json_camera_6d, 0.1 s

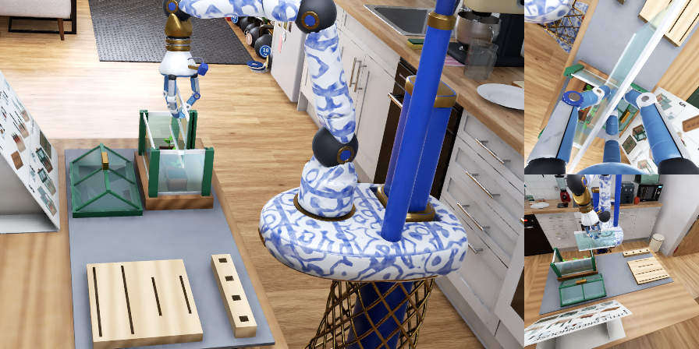R -204 -152 1762, -4 96 28, -96 4 -27, 1, tips 0 -11 147, 6 4 146, -6 4 146. Base. Camera 1873, 12 -88 -46
{"arm": {"position": [-0.204, -0.152, 1.762], "rotation": [0.270, 0.279, -0.922, -0.962, 0.042, -0.270], "gripper": 0.001, "thumb": [0.000, -0.011, 0.147], "index": [0.006, 0.004, 0.146], "middle": [-0.006, 0.004, 0.146]}, "base": [0.000, 0.000, 0.000]}

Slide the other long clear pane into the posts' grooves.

{"arm": {"position": [-0.189, -0.180, 1.813], "rotation": [0.269, 0.284, -0.920, -0.962, 0.047, -0.267], "gripper": 0.000, "thumb": [0.000, -0.001, 0.142], "index": [-0.004, -0.002, 0.140], "middle": [0.003, -0.002, 0.140]}, "base": [0.000, 0.000, 0.000]}
